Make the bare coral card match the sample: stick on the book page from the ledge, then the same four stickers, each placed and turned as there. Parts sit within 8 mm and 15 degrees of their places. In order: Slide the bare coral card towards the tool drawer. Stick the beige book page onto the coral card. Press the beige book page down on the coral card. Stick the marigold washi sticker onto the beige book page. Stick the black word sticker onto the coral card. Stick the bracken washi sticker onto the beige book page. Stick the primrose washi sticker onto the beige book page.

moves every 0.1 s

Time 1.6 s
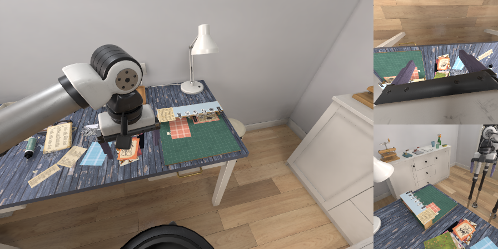C544 R462591322488599504410491457110e407555258

hold
R501500500
R504501501500501498500
R508502503500503496500e500501503
R514504505499506494500e500500505
R520505506499508491500e500501506
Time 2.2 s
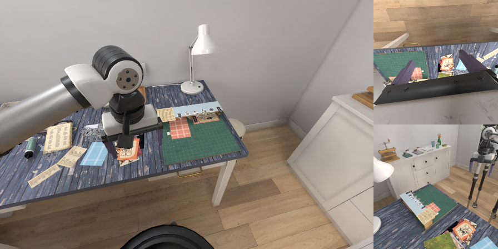C544 R466592323494600504408496461110e407555259

R526505507500509488500e500503507
R532505508500511485500e500503509
R537504509500513483500e501503512
R542502511501513480500e502504514
R547499511502514478500e502505516
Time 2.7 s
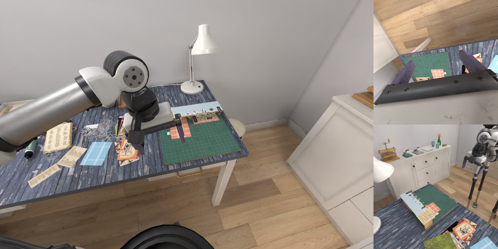C544 R483594328522597502404522481110e408556265

R551495512503514476500e501506517
R554491513504513473500e502506517
R556486516505511471500e503507519
R555481519506509470500e504507521
R554476522507507470500e503509522
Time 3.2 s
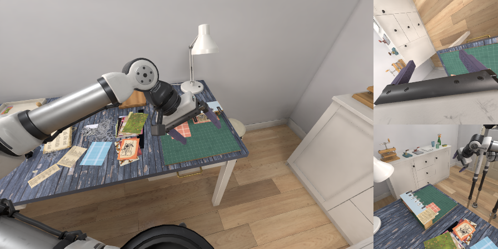C544 R512588336565576499424565505110e409559275

R551473527508503469500e505507522
R546471533509499469500e506508522
R540471540510494471500e507508523
R533473546510490473500e508509524
R526478553509486476500e509510525
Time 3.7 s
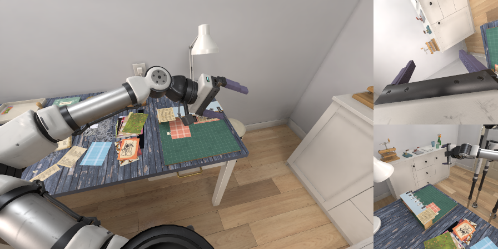C544 R535574354594532511467593517110e413562288

R518485559508481480500e510509524
R513494561508478484500e510511524
R509503560508476490500e513510526
R508507554507476494500e515510527
R509508546504477496500e517511527
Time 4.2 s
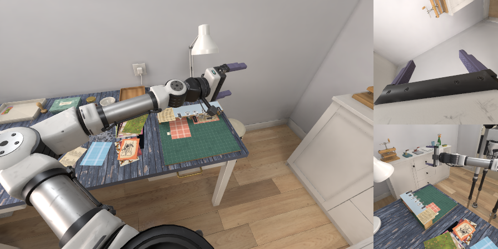C544 R542572385587504549483596522110e419568302

R509513539501477499500e518514527
R507522533498477503500e519514526
R505532527495478507500e520514525
R504541521492480512500e520515524
R503548513489483516500e522513523
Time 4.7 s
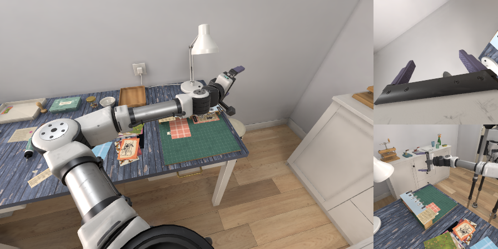C544 R546585401562514578469595508110e429575315

R502551504488485518500e521513521
R495549499489487521500
R484542499492489525500e516508513
R476536499493490527500e511518510
R475533496492492526500e510513509
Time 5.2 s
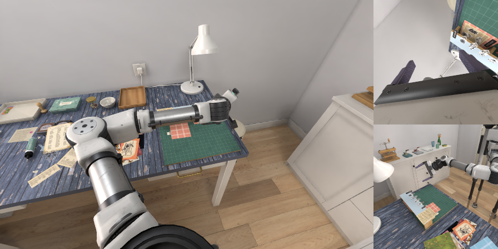C544 R541609402530547583435574482110e438581323

R476527493492494525500e510502508
R477525489491495523500e510504507
R478522488491497521500e507504505
R481519487491498519500e508505505
R484515487491499518500e507503505
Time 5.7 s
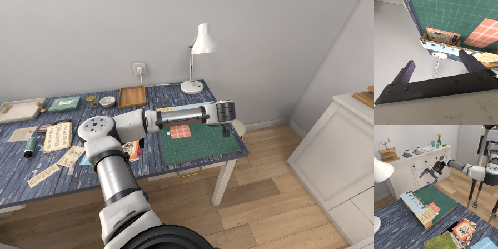C544 R529622397501566575413538468110e442583326

R486512488492499515500e508500505
R488511490493500512500e505503503
R491506492495500510500e505503503
R493504493496500507500e504502502
R496503496497500505500e503500502
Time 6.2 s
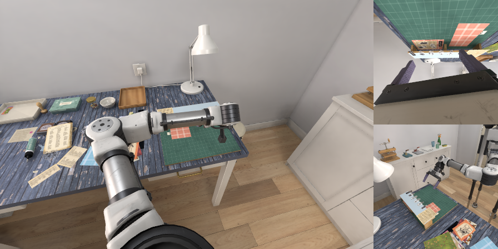C544 R523627391486573567407514465110e445585328

R497501498
R499501499
hold
hold
R494505503501495495460
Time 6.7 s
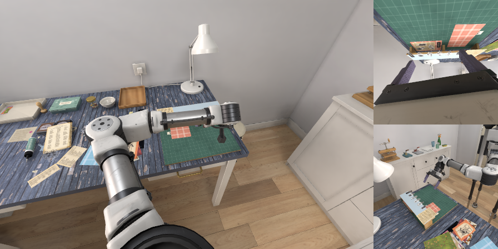C544 R522627391484573566407512465110e445584328

R487509506503489490460
R481514509504483485460
R477517511505480482460
R474519512506478480460
R474519511506478479460
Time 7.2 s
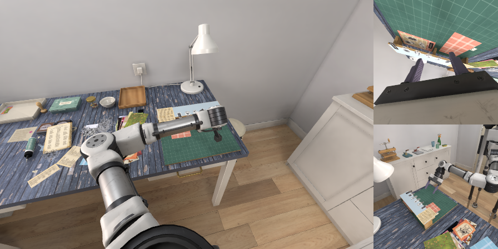C544 R512634396484572567429539441057e439597322

R475519511506478479460
R475518512506478480460
R474518512506478480471
R474519511506478479500
R474519511506478479500
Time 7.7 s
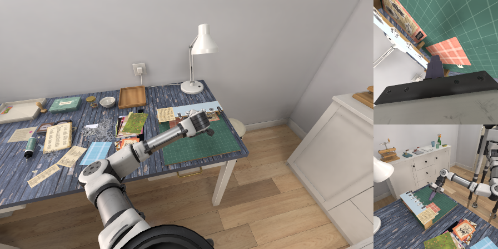C544 R499644402484571568478565427000e435615311

R476518511505479480500
R479515509504482484500e502522485
R484512507504487488500e501515488
R491506504503493493500
hold
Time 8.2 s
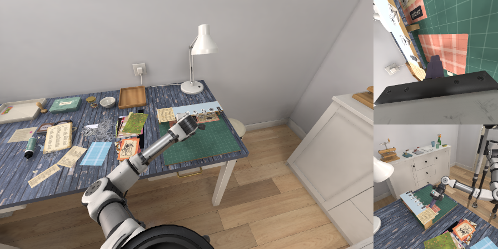C544 R489652406484571569516571431000e435627304

hold
hold
R499507509
R497513516
R497514513
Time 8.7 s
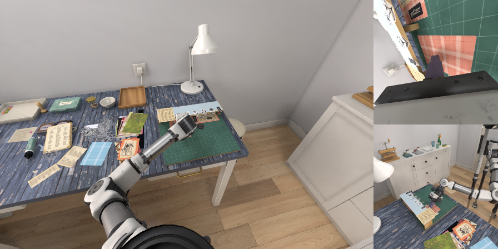C544 R488655410483571569517571431000e436627305

R499510504
R503505492
R505504483
R506504475
R507504471
